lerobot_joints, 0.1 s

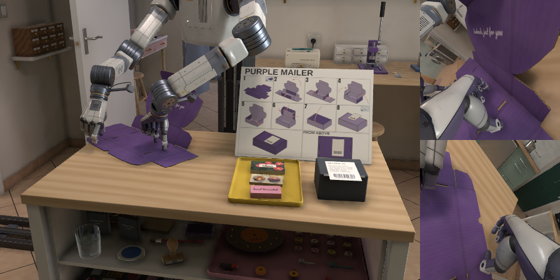R joints 48 -1 -53 55 30 -58 -2, 644 47 27, 1 -17 -99, 73 67 -10, 26, tips 16 19 106, 16 75 107, 6 44 75, -10 40 66, -22 39 60. L joints 70 43 -105 75 126 -55 -96, 498 198 17, 0 -1 -100, 31 95 0, 50, tips 15 -2 124, 16 -90 125, 6 -43 74, -10 -40 66, -22 -39 60. Torso joints 769. Base. Camera 1351 1331 541, -65 -68 -34, -72 70 -1
{"right_j1.pos": 48.0, "right_j2.pos": -0.7, "right_j3.pos": -53.2, "right_j4.pos": 55.0, "right_j5.pos": 29.8, "right_j6.pos": -58.1, "right_j7.pos": -2.0, "right_grip.pos": 27, "right_thumb_x.pos": 16.3, "right_thumb_y.pos": 18.6, "right_thumb_z.pos": 106.1, "right_index_x.pos": 16.3, "right_index_y.pos": 74.8, "right_index_z.pos": 107.2, "right_middle_x.pos": 5.8, "right_middle_y.pos": 43.7, "right_middle_z.pos": 74.7, "right_ring_x.pos": -9.9, "right_ring_y.pos": 39.9, "right_ring_z.pos": 66.0, "right_little_x.pos": -21.7, "right_little_y.pos": 38.6, "right_little_z.pos": 59.8, "left_j1.pos": 70.2, "left_j2.pos": 42.7, "left_j3.pos": -104.7, "left_j4.pos": 75.2, "left_j5.pos": 126.2, "left_j6.pos": -55.1, "left_j7.pos": -96.5, "left_grip.pos": 52, "left_thumb_x.pos": 15.1, "left_thumb_y.pos": -2.0, "left_thumb_z.pos": 124.4, "left_index_x.pos": 15.9, "left_index_y.pos": -90.0, "left_index_z.pos": 125.4, "left_middle_x.pos": 6.0, "left_middle_y.pos": -43.4, "left_middle_z.pos": 74.4, "left_ring_x.pos": -9.9, "left_ring_y.pos": -39.7, "left_ring_z.pos": 65.8, "left_little_x.pos": -21.6, "left_little_y.pos": -39.3, "left_little_z.pos": 59.9, "t1.pos": 768.9, "forward.pos": 0.0, "left.pos": 0.0, "turn_left.pos": 0.0}

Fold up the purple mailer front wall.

{"right_j1.pos": 49.8, "right_j2.pos": -2.6, "right_j3.pos": -54.5, "right_j4.pos": 49.3, "right_j5.pos": 31.1, "right_j6.pos": -55.1, "right_j7.pos": -3.3, "right_grip.pos": 27, "right_thumb_x.pos": 16.9, "right_thumb_y.pos": 18.5, "right_thumb_z.pos": 106.1, "right_index_x.pos": 16.2, "right_index_y.pos": 74.9, "right_index_z.pos": 107.2, "right_middle_x.pos": 5.9, "right_middle_y.pos": 43.7, "right_middle_z.pos": 74.8, "right_ring_x.pos": -9.8, "right_ring_y.pos": 39.9, "right_ring_z.pos": 65.7, "right_little_x.pos": -21.4, "right_little_y.pos": 38.6, "right_little_z.pos": 59.7, "left_j1.pos": 69.4, "left_j2.pos": 41.7, "left_j3.pos": -105.4, "left_j4.pos": 73.9, "left_j5.pos": 125.3, "left_j6.pos": -54.3, "left_j7.pos": -96.3, "left_grip.pos": 52, "left_thumb_x.pos": 15.0, "left_thumb_y.pos": -2.5, "left_thumb_z.pos": 124.4, "left_index_x.pos": 15.1, "left_index_y.pos": -91.4, "left_index_z.pos": 125.6, "left_middle_x.pos": 6.0, "left_middle_y.pos": -43.5, "left_middle_z.pos": 74.8, "left_ring_x.pos": -10.0, "left_ring_y.pos": -39.7, "left_ring_z.pos": 65.7, "left_little_x.pos": -21.4, "left_little_y.pos": -39.3, "left_little_z.pos": 59.7, "t1.pos": 768.6, "forward.pos": 0.0, "left.pos": 0.0, "turn_left.pos": 0.0}
